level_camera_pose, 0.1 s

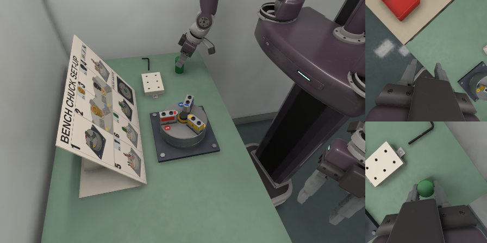R 12 568 812, -38 92 9, 25 0 97, 39. L 267 394 132, -22 94 -27, -78 0 63, 48. Base. Camera 624, 3 77 63, 100 -4 0
R503642453462592509525500597039 L567599283478594473422500563048 B500500500

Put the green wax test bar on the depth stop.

R503641453462592509525500597032
